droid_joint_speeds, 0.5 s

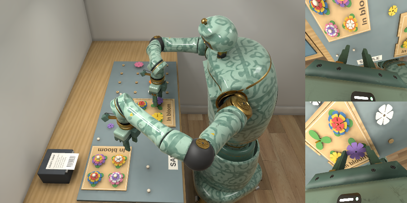R joints 103 17 -79 115 -136 126 73, 435 -21 65, 0 0 -100, -34 -94 0, 57. L joints 137 58 -108 102 146 -115 51, 532 319 140, -3 -1 -100, -48 -88 3, 39. Torso joints 148. Base. Camera 407 908 924, 4 -73 -68, -100 -4 -2

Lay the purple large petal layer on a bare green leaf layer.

[-0.02, -0.01, -0.01, -0.02, 0.00, -0.01, -0.01, 0.52, 0.00, 0.00, 0.00, 0.00, 0.00, 0.00, 0.00, 0.65, 0.000, 0.000, 0.000, 0.000]
